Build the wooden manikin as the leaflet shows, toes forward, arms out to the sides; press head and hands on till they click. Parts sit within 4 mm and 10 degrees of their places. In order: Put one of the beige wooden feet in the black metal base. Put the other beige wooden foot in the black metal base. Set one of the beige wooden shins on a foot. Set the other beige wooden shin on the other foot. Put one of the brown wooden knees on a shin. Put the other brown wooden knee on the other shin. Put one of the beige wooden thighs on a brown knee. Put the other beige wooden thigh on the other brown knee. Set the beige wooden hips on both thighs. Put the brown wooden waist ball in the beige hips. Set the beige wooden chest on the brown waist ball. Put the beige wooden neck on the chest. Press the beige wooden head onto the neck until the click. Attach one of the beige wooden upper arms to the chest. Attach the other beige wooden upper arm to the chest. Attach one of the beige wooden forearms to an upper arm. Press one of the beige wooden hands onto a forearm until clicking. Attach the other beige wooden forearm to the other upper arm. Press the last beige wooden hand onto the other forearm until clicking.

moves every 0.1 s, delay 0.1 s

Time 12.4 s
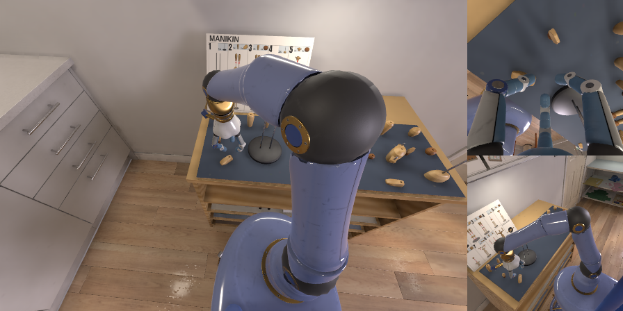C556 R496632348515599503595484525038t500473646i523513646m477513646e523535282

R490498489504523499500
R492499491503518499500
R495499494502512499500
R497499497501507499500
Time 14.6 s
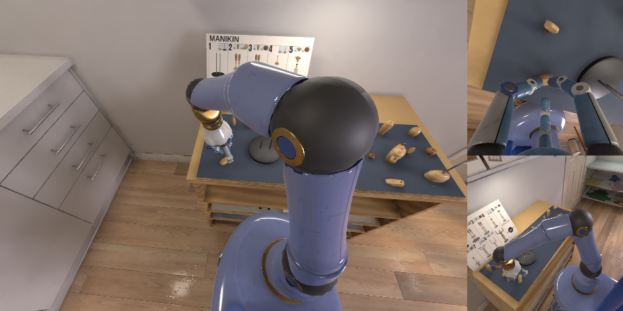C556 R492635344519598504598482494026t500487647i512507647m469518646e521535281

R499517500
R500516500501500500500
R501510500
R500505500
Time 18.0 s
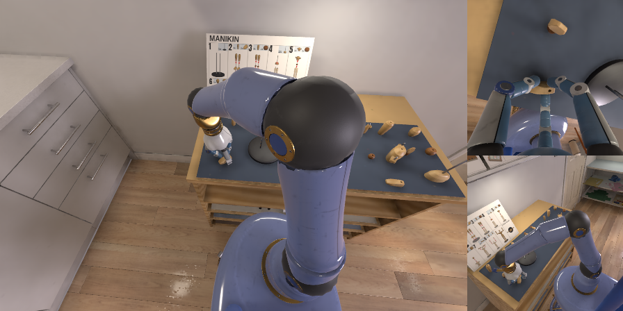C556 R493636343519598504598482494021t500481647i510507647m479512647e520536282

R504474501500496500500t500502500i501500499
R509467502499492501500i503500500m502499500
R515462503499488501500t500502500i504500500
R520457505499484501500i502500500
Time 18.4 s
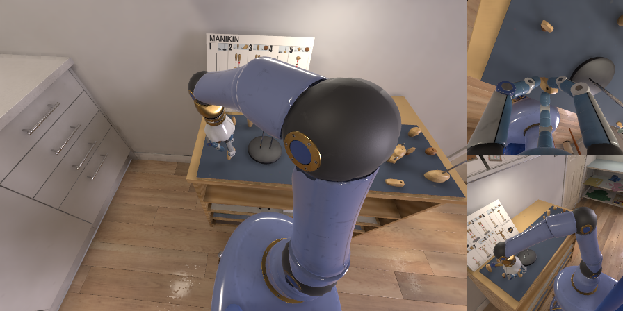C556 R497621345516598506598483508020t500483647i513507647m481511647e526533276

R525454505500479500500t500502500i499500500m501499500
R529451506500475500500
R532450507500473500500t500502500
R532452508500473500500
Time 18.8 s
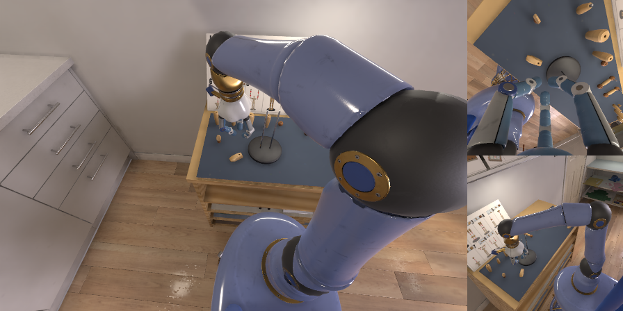C556 R509601348512599512589484544017t500485647i512507647m481511647e534530267

R532455507500473499500
R528462506500476499500
R523470505501480499500
R518479504501485499500
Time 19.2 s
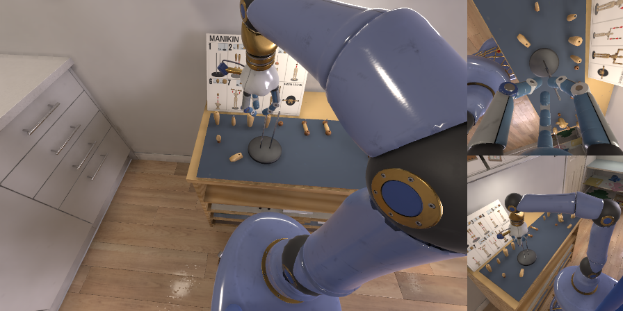C556 R520585350507598516569483570017t500486647i512507647m481511647e538530262

R513486503500489499500
R508494502500493499500
R503499502
R501501501
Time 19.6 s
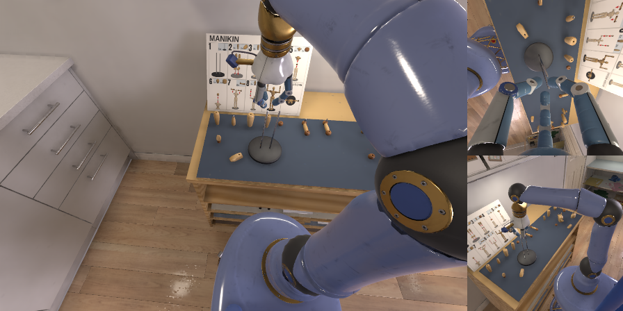C556 R523583351506598517563483576017t500486647i512507647m481511647e539529262

R500501500500500500500
hold
hold
hold
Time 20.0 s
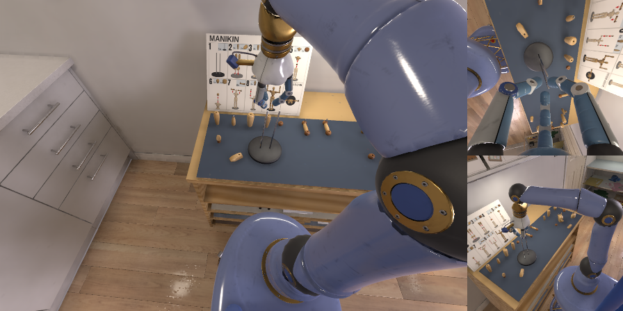C556 R523583351506598517563483576017t500486647i512507647m481511647e539529261

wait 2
R500499500500501500500t500494499i506504500m501500499
R498500500500503500500t500488499i511506500m496502499
R495506500499507500500t500488500i511506500m495503500
R492514499499512501500t500492500m495503500
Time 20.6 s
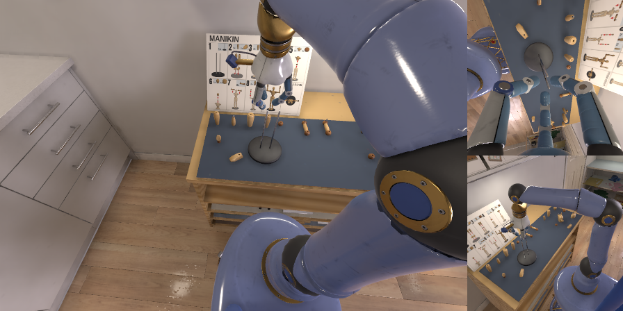C556 R522584351507598516567483573031t500476646i520511647m479512647e539530262

R488522498499517501500
R486530497499522501500
R482539498499527500500
R480546498499530500500
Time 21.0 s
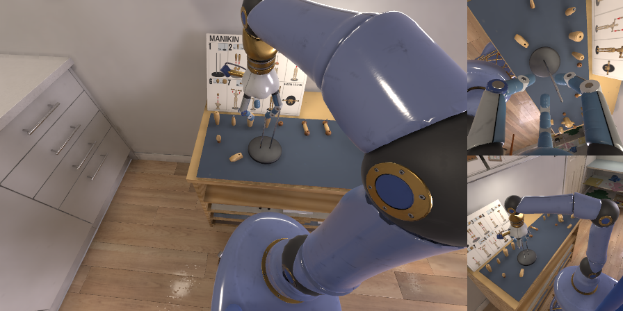C556 R516597350511599511586485548038t500473647i523513647m477513647e536530266

R479549497499531500500
R479550496500531500500
R481547497501530499500
R482543497501527499500
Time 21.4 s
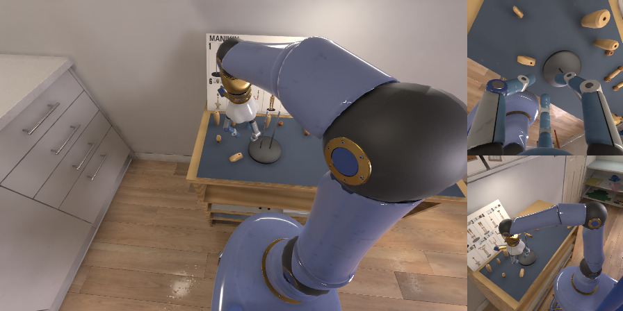C556 R508618348517598504598483505038t500473647i523513647m477514647e530532275

R485535498501522499500
R488527498501517499500
R493518499501512500500
R496511499501507500500
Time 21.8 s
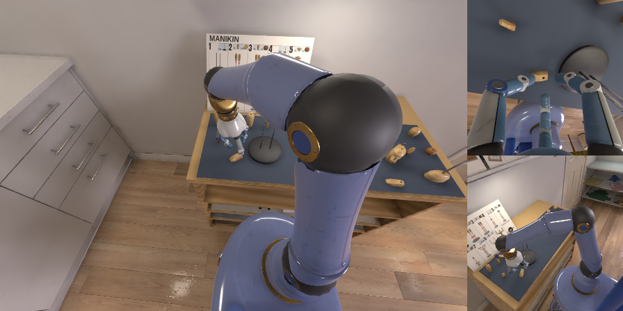C556 R503630347519598501596481478038t500473647i523513647m477514647e525534281

R498505499500503500500
R499501500
hold
hold
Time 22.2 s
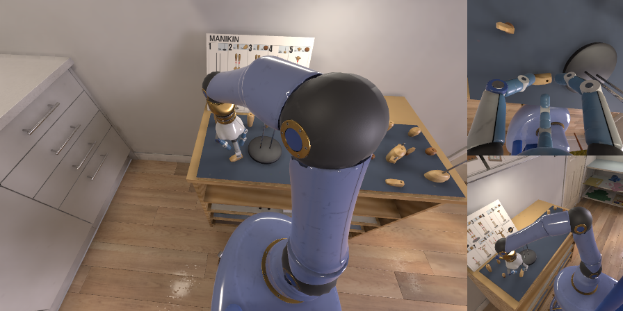C556 R502632347519598500595481476038t500473647i523513647m477514647e524535282

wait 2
Rt500503502i497499501m497502500
Rt500503501
Rt500503501m497502500
Rt500504501i498498501m497502500
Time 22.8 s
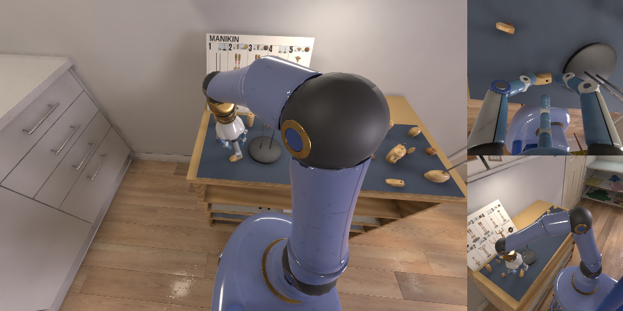C556 R502632347519598500595481476036t500476648i521512648m474515647e524535282

Rt500504501i498498501m496502500
Rt500505500i497498500
Rt500507499i496498500m497502500
Rt500507498i496498499m498501500
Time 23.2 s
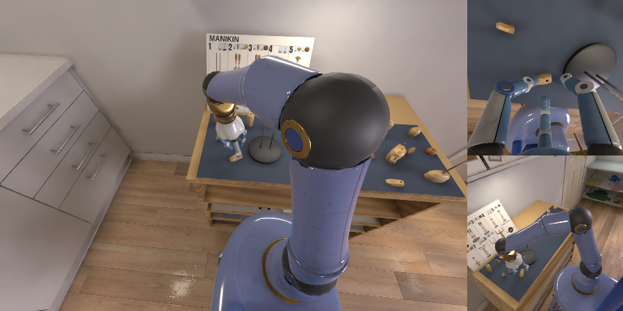C556 R502632347519598500595481476033t500481648i518510648m470517647e524535282

Ri496498499
Ri495497499
Ri496498499
hold
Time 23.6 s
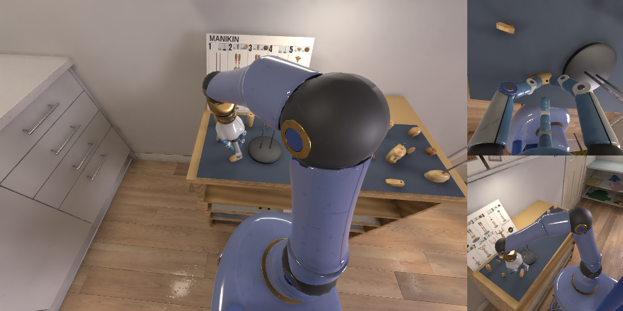C556 R502632347519598500595481476027t500486647i513508647m469518647e524535282

R500500500
R500502500
R499505500
R499511500500499500500
R499516499
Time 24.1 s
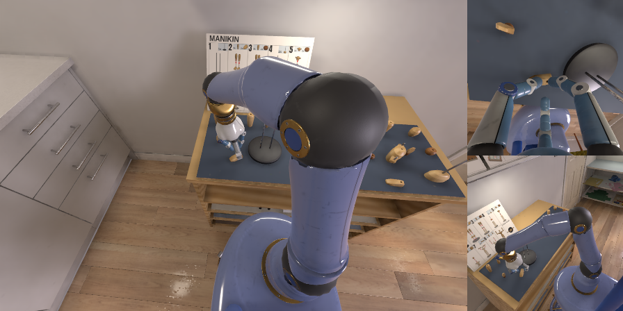C556 R502633347519598500595481476027t500486647i512507647m469518647e523535283

R499517499501499500500
R500515500
R500510500
R500505500
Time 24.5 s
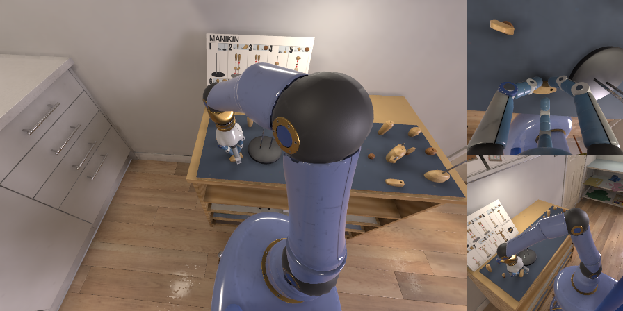C556 R502640347520598501595481477027t500486647i512507647m469518647e522536285

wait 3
Rt500498502
hold
hold
R501502500t500497502
Rt500496501
R501500499t500495501
Rt500496500
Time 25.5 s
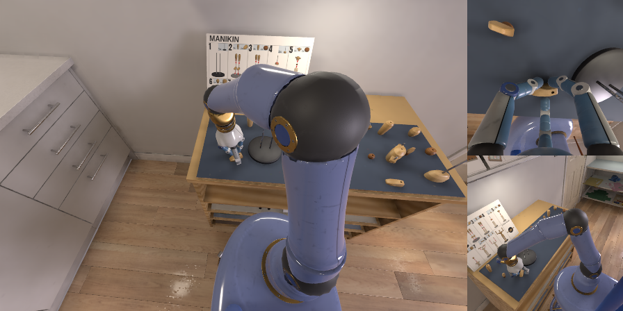C556 R502640347519598502596482477026t500487647i512507647m469518647e522536284

hold
R500500500
Rt500499501
Rt500500501
Rt500501501m502499501
Rt500502500
Rt500503500
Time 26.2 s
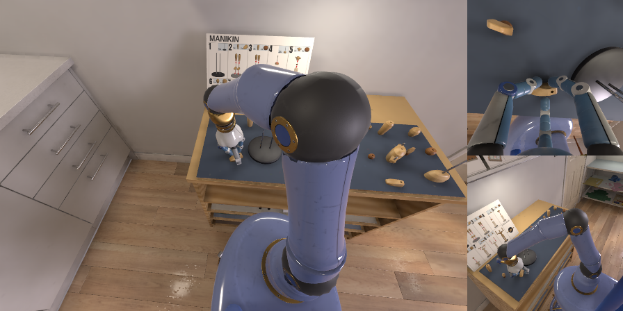C556 R502640347519598501596482477026t500486647i512507647m470517647e522536284

Rt500503499m503498500
Rm504498500
Rt500500499
Rt500499500m504498500
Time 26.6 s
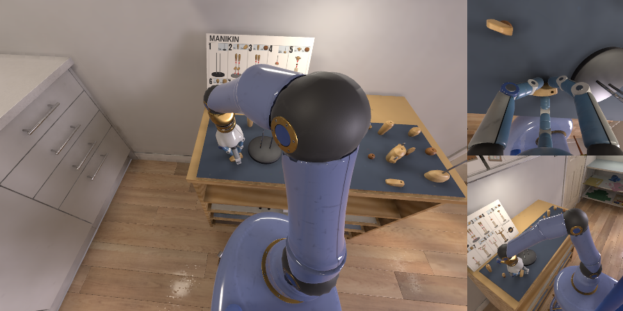C556 R502640347519598501596481477022t500489646i512507647m473516648e522536284

Rt500498501m504498500
Rm504498500
Rt500499500m504497499
Rt500499500m505497499
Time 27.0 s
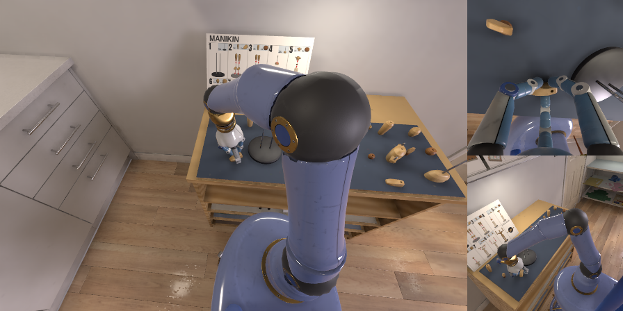C556 R502640347519598501596481477021t500487647i513507647m476514648e522536284

Rt500498500i498499500
Ri498499499m504497499
R500498500i497500499
R500495500
R500491500t500501500i497502499
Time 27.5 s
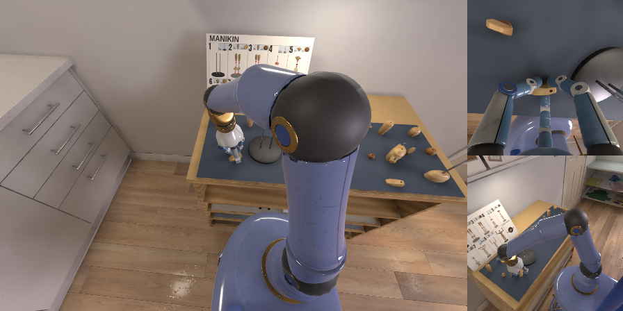C556 R502640347519598501595481477020t500485647i512506647m478513648e522536284

R500485500t500503499i498502499
R500484500
R500487500
R500493500t500499500i502499501
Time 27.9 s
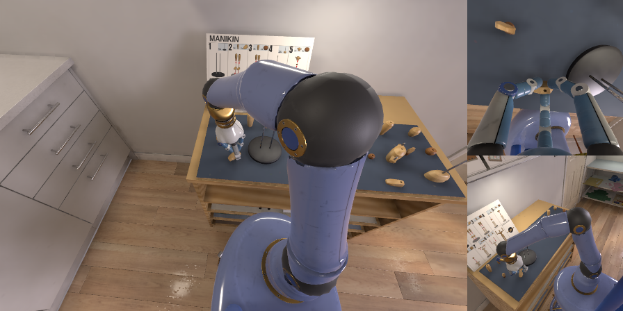C556 R502634347519598501596482477016t500487646i509508646m480511647e524535282

R500497500t500499501
hold
hold
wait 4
R500499500500498500500t500494500i506503500m502499500
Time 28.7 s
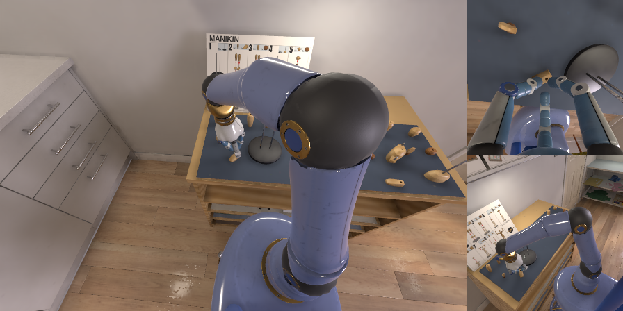C556 R502633347519598501596481477017t500486647i511507647m480511647e524535282

R500499500499495500500t500488500i511506500m497502500
R499499500499491501500t500488500i511506500m496503500
R498499500500487501500
R497498500500484500500
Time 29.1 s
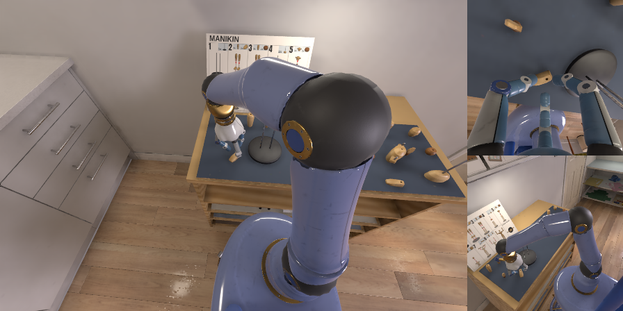C556 R501633347518598503598482489035t500474647i521512647m478513647e525534281

R497498501499483500500i502501500
R497498501499484500500
R498498500500486500500
R498499500500490500500
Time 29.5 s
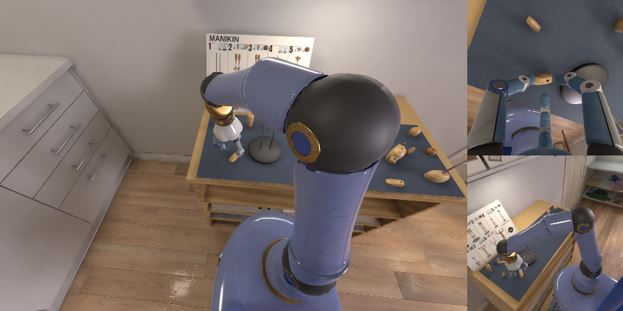C556 R500632347517598507597482515038t500474647i523513647m477513647e525534280

R499499500500493500500
hold
hold
hold
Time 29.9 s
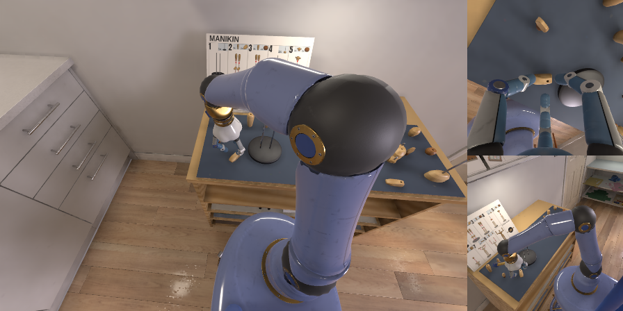C556 R500632347517598507597482519037t500474647i523513647m476514647e526534279

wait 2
Rt500503501i498499500m497501499
hold
Rt500503501m497502500
Rt500505500i498498501m496503501
Rt500506499i498498500m496503500
Rt500506499i497499501m496502500
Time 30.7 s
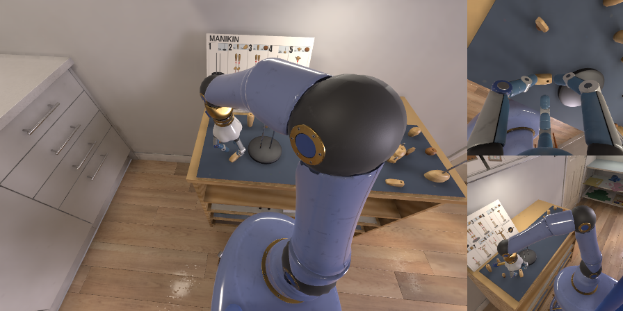C556 R500632347517598507597482519035t500479648i521512647m472516647e526534279

Rt500505499i497499501m497502500
Rm498501500
Ri497498500
Ri496498500
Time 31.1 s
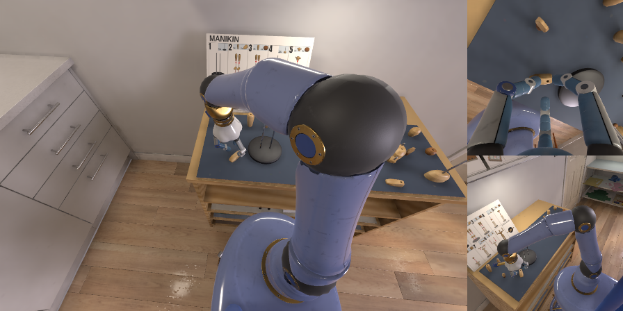C556 R500632347517598507597482519032t500484647i518511648m470518647e526534279

Ri496498499
Ri496497499
Ri496497499
R500502500i497498499
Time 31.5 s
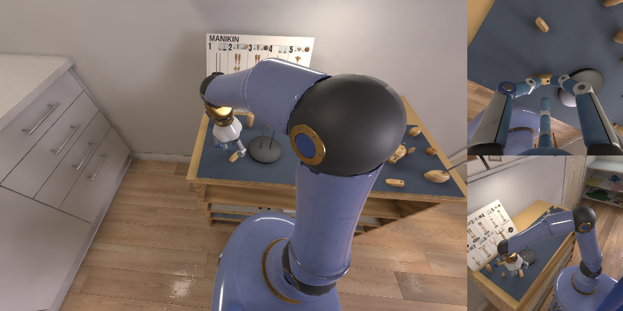C556 R500632347517598507597482519029t500484647i514508647m469518647e526534279

R500505500
R500511500
R500516500
R500517500
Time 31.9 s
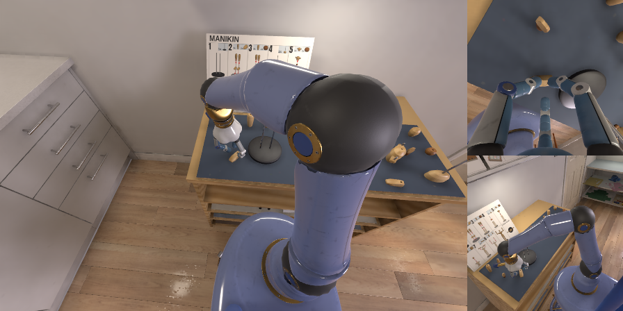C556 R500636347517598507597482519027t500484647i512507647m469518647e524534281

R500515500
R500510500
R500505500
hold
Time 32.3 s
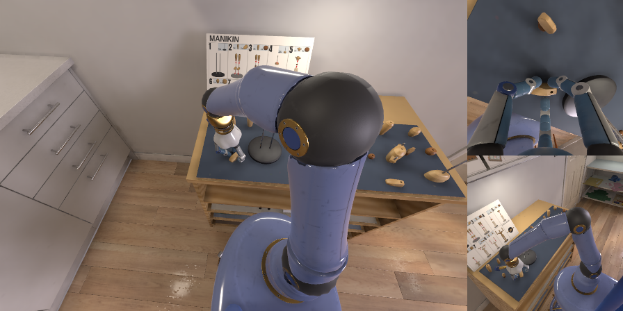C556 R500640347517598507597482519027t500485647i512507647m469518647e523535283

R501502500
Rt500498500
Rt500498501
R501501500t500497501
R501500500t500497502
R501499500
Rt500498501
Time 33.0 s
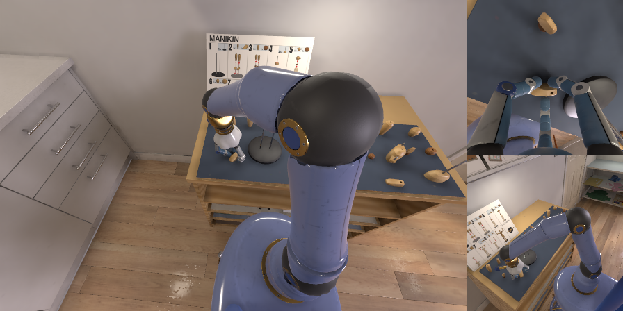C556 R500640347517598507597482519028t500484647i512507647m469518647e524535283

Rt500499501
hold
Rt500501500
R500500500m503498501
Rt500501499
hold
Rm503498501
Rm503498500
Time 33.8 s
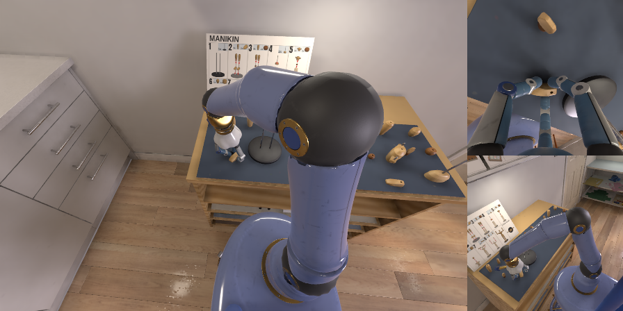C556 R500640347517598507597482519024t500485646i512507647m473515648e523535283

Rm504498500
Rt500499500m504498499
Rm504498499
Rm504498499
Rm504498500
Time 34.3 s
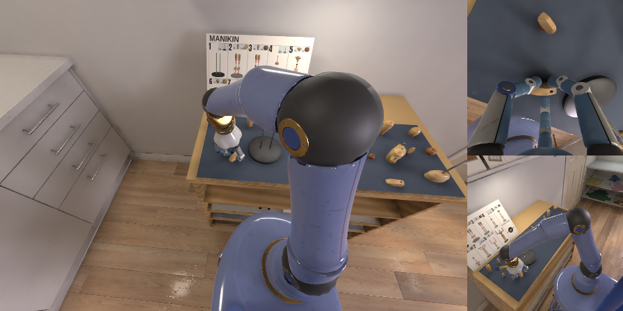C556 R500640347517598507597482519022t500484646i512507647m477513647e523535283

Rm503498500
hold
Rt500501501i499500500m504497500
Rt500502501i497500500m504497499
Rt500503500m505496498
Ri496500500m506496498
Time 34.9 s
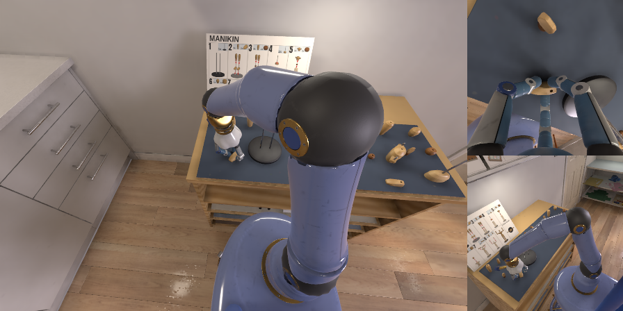C556 R500640347517598507597482519020t500485647i512506647m478513648e524535283

Ri496500500
Rt500501498i495500499
Rt500500498i494500498
hold
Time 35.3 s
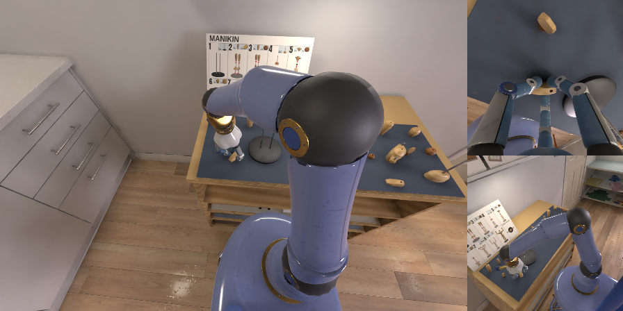C556 R500640347517598507597482519019t500485647i511506648m478512648e523535283

hold
Rt500500501i500500499m505498498
Rt500501501m507498498
Rt500502501i501501500
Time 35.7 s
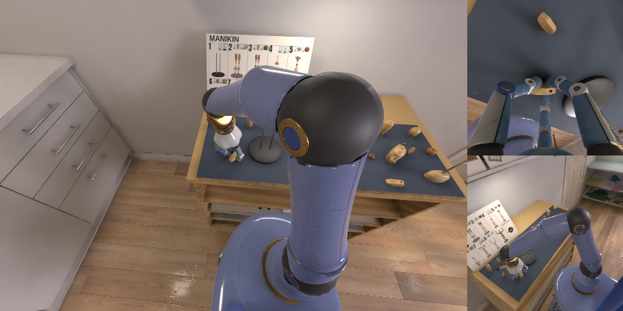C556 R500640347517598507597482519019t500485646i511506647m478512648e523535283

Rt500502501i499502499m507499498
Ri497502499m506498498
R500499500i495502498m506497498
R500495500
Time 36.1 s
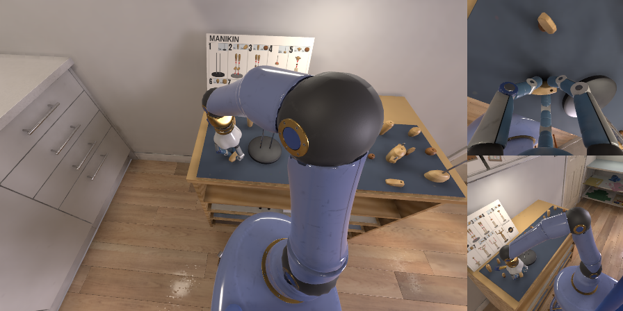C556 R500640347517598507597482519019t500486648i512506647m479514648e524535283

R500491500
R500488500
R500489500
R501493500
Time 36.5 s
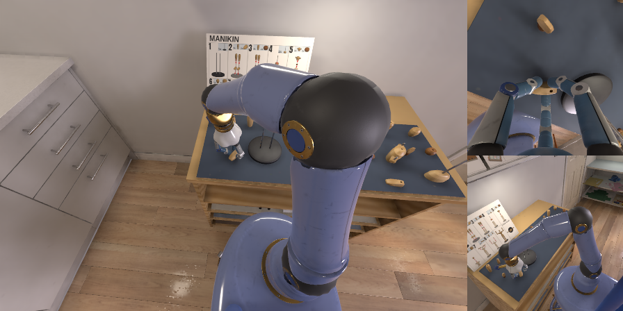C556 R500636347517598507597482519019t500486648i512507647m479514648e525534281

hold
hold
hold
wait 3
R500497500
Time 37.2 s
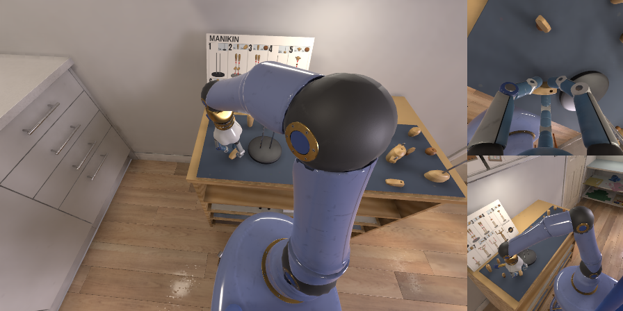C556 R500635347517598507597482519019t500486648i512507647m479514648e525534281

R500493500
R500484499
R500475500500499500500
R503464500500497500500
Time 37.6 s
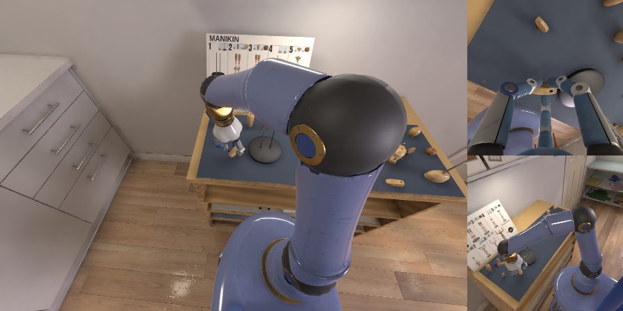C556 R500629347517598508596482519019t500486648i512507647m479514648e526533278

R507456501500494500500
R514449502499490501500
R520445503498485501500
R527445505497479501500
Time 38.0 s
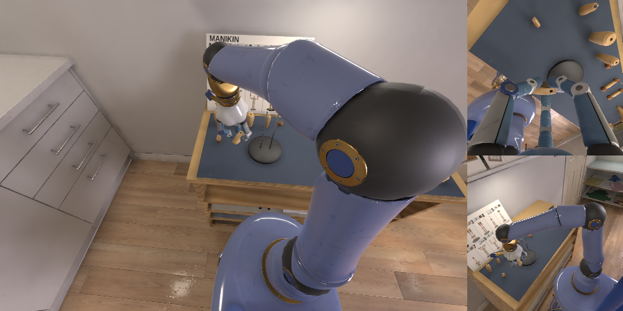C556 R505608348514599509593484533019t500486648i511507647m479514648e532531271

R533448505497475502500
R534457505498474502500
R531466505499476501500
R524475505499481501500
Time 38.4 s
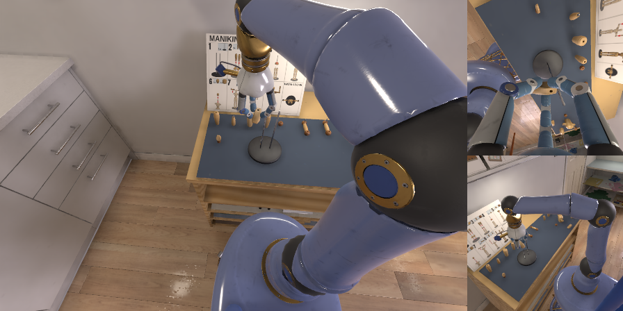C556 R519587351507599510573488568019t500486648i511507647m479514648e537530266

R518483504499486501500
R511492502499491500500
R506499501500496499500
hold
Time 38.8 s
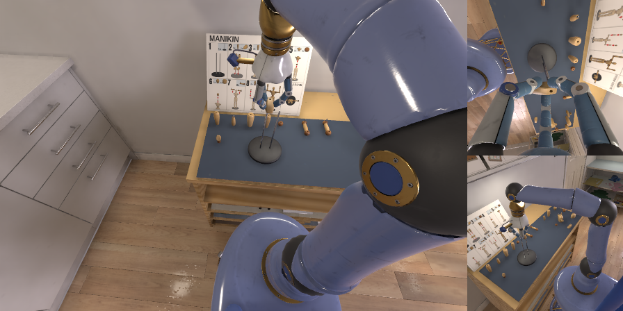C556 R523585351505599510565489575019t500486648i511507647m479514648e538530265

R500500500500500500500
hold
R500500500
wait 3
R500502500
R500505500
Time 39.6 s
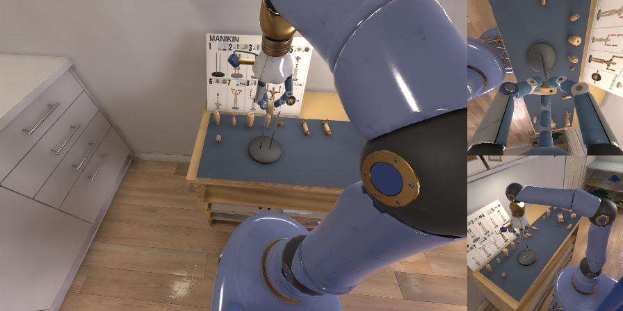C556 R524585351505599510565489575019t500486648i511507647m479514648e538530266

R500508501499500500500
R500510501
R500511501
R500510500
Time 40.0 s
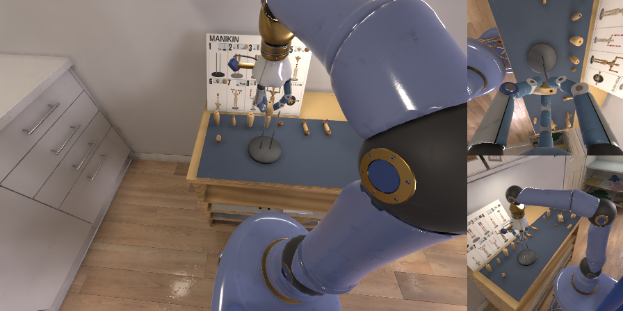C556 R524589352505599509565490576019t500486648i511507647m479514648e538530266

R500508501
R500506500
R500504500
R500502500t500497499i498498500m504495498
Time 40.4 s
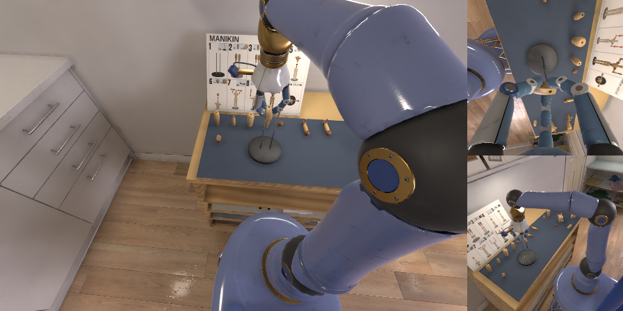C556 R523592352505599509565490576019t500486648i511507646m479514648e538530266

Rt500498499m504493498
Ri498498500m503492498
Rt500499498i497499500m504493498
Rt500501498i495501500m505495498
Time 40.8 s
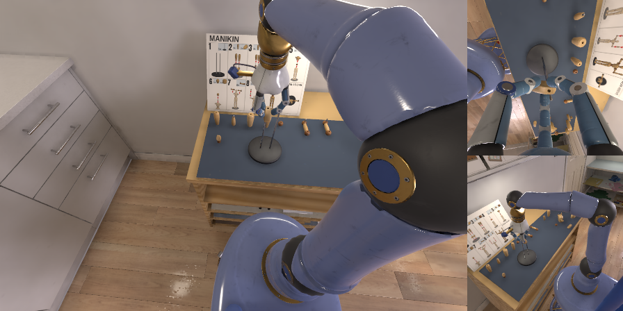C556 R523592352505599509565490576019t500483647i512505647m479509648e538530266

Rt500502498i494502499m506498498
hold
hold
R501497500t500503501i500501499m502502499
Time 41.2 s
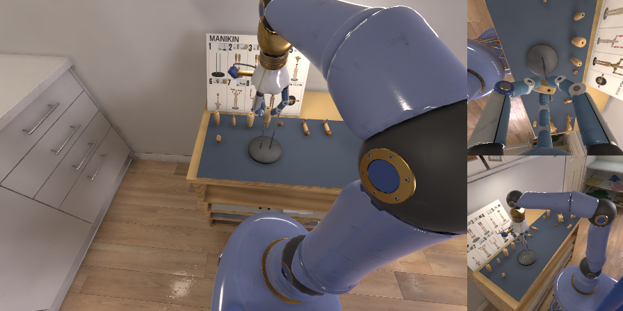C556 R523592352505599509565490576018t500484645i512506648m480509647e538530266

R501494500i500502500m503503499
R500488500i501503500m503504499
R500484500t500501501i499503499m503503499
R500486500t500499501i498502499m502500499
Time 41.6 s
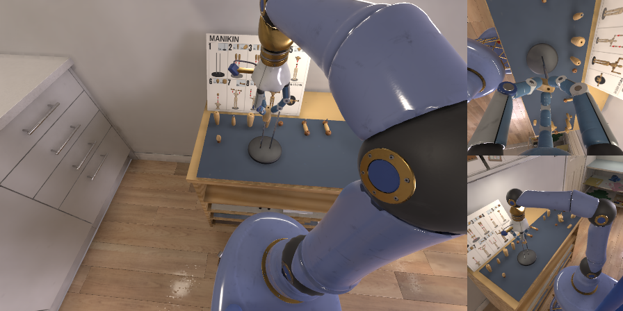C556 R523587352505599510565490576018t500486646i513508648m483513647e538530266

R500491500i496499498m501497499
R500495500
hold
R500500500
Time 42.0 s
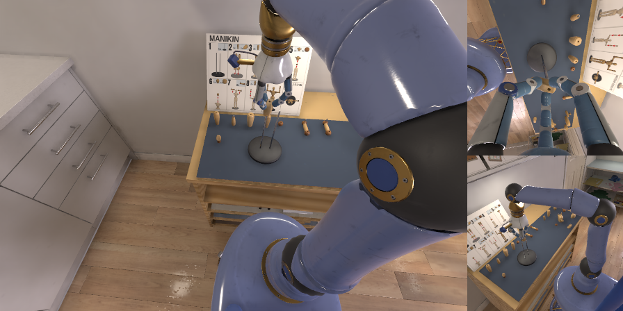C556 R523585352505599510565490576018t500485647i512508647m482511646e537530266

hold
hold
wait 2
R500498500
R500495500
